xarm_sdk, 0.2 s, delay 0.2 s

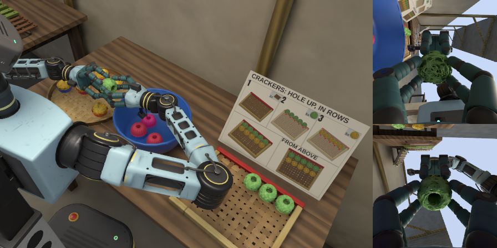R 368 -60 234, 6 99 -9, -100 6 0, 42, tips 18 -29 131, 19 29 131, -19 29 131, -19 -29 131. L 371 -31 231, -6 -99 8, 1 8 100, 38, tips 18 27 131, 19 -28 131, -19 -27 131, -19 27 131. Base. Camera -223 -549 908, 62 22 -75, 40 -91 6
right.set_servo_cartesian([368.4, -59.7, 233.9, 179.9, 85.0, -93.7])
right.set_gripper_position(323)
right.move_thumb(18.3, -29.3, 130.8)
right.move_index(18.6, 29.3, 131.2)
right.move_middle(-18.6, 28.8, 130.9)
right.move_ring(-18.6, -29.4, 131.4)
left.set_servo_cartesian([370.7, -30.8, 231.1, 85.2, 0.1, -3.6])
left.set_gripper_position(292)
left.move_thumb(18.4, 26.8, 130.7)
left.move_index(18.6, -27.8, 130.8)
left.move_middle(-18.6, -27.4, 130.8)
left.move_ring(-18.6, 27.3, 130.8)
base.move(0.0, 0.0, 0.0)

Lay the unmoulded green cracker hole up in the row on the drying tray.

right.set_servo_cartesian([368.3, -57.4, 234.1, 180.3, 84.8, -93.4])
right.set_gripper_position(174)
right.move_thumb(18.6, -19.4, 128.9)
right.move_index(18.6, 14.3, 128.4)
right.move_middle(-18.6, 13.9, 127.9)
right.move_ring(-18.6, -13.7, 127.7)
left.set_servo_cartesian([370.4, -31.0, 231.3, 85.2, 0.1, -3.6])
left.set_gripper_position(173)
left.move_thumb(18.4, 18.8, 128.6)
left.move_index(19.6, -15.7, 127.9)
left.move_middle(-17.6, -14.3, 128.1)
left.move_ring(-17.6, 16.1, 128.3)
base.move(-0.2, 0.1, 0.0)
